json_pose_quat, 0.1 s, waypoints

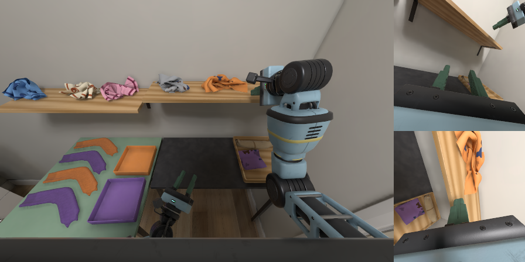R 582 -220 454, 82 10 -57, 57 5 82, 0. L 388 35 179, 88 -41 23, -45 -87 18, 45. Base. Head 0 42. Camera 110 0 680, 74 0 -67, 0 -100 0
{"right": {"position": [0.582, -0.220, 0.454], "rotation": [0.305, 0.594, 0.657, 0.350], "gripper": 0.000}, "left": {"position": [0.388, 0.035, 0.179], "rotation": [0.238, 0.615, -0.077, 0.748], "gripper": 0.045}, "base": [0.000, 0.000, 0.000], "head": [0.001, 0.733]}

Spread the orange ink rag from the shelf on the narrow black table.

{"right": {"position": [0.616, -0.225, 0.467], "rotation": [0.288, 0.608, 0.665, 0.325], "gripper": 0.004}, "left": {"position": [0.377, 0.034, 0.178], "rotation": [0.176, 0.566, -0.107, 0.799]}, "head": [-0.001, 0.727]}
